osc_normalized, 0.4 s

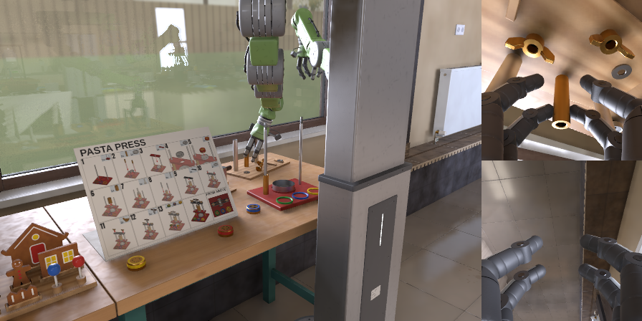R 533 -512 378, -2 -27 -96, 100 -8 0, 39, tips 18 -28 147, 18 27 147, -18 27 146, -18 -27 146. L 538 -143 61, 29 24 -93, -63 78 0, 38, tips 19 27 147, 18 -27 147, -18 -15 144, -18 15 144. Base. Camera -673 883 509, 75 -60 -28, -63 -78 -2

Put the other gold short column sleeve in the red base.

[0.000, 0.000, 0.000, 0.000, 0.000, 0.000, 0.38, 0.000, 0.000, 0.000, 0.000, 0.000, 0.000, 0.000, 0.000, 0.000, 0.000, 0.000, 0.000, -0.042, 0.011, 0.283, -0.002, 0.001, -0.116, 0.40, 0.000, 0.000, 0.000, 0.000, 0.000, 0.000, 0.000, 0.000, 0.000, 0.000, 0.000, 0.000, 0.000, 0.000, 0.000]
